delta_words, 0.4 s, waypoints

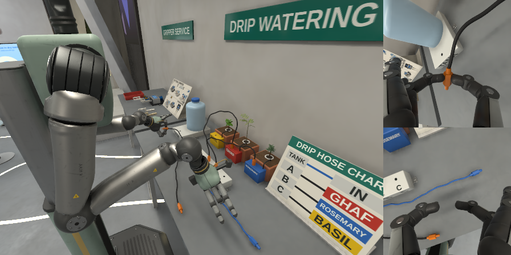R 86 515 468, 44 89 7, 16 0 -99, 28, tips 0 -23 129, 23 103 129, 0 22 130, -23 102 129. L -178 527 1021, 49 61 62, -10 75 -66, 10, tips 0 16 129, 23 -91 138, 0 -12 131, -23 -88 140. Base. Camera 1452, -1 46 89, 100 3 0

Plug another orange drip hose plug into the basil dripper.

R right 0 tipaway 0t500500500m500500500r500500500 L right 77 up 10 near 18 tipnear 7 ccw 9 tipright 26 close 10t500489494i500505503m500517489r500504501 B500500500
